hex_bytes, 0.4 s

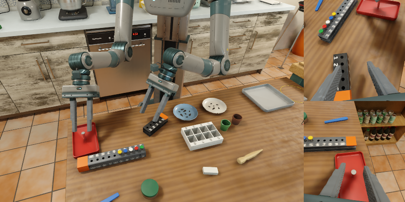R -264 540 479, 4 74 -67, -100 0 -5, 44. L -8 556 575, -38 82 -42, -74 0 67, 64. Camera 608, 0 64 77, 100 -1 0

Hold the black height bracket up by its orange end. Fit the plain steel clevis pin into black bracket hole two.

7EE804857800800800BF06F76E47057F48168247FF
